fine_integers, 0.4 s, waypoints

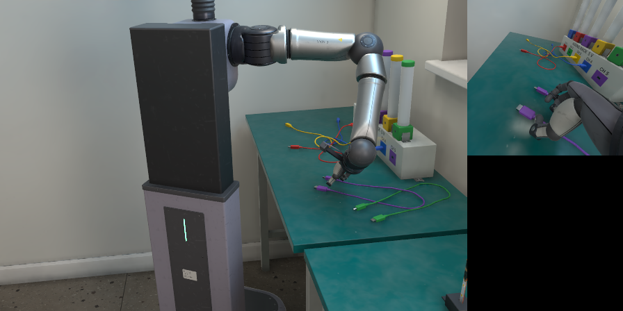R 50 -367 34, 5 55 -83, 100 -9 0, 17, tips 14 19 90, 14 60 91, 6 36 62, -8 34 56. Base. Camera -1225 -650 653, 84 38 -38, 39 -92 -5
4991,-36692,3358,-19760,-18134,-6023,1688,1355,1865,9040,1406,6013,9142,552,3613,6207,-842,3401,5564,0,0,0

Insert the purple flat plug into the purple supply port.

4955,-34881,-232,-19757,-18136,-6026,1706,1359,1872,9038,1375,6050,9120,553,3614,6218,-845,3383,5530,8,-2,2
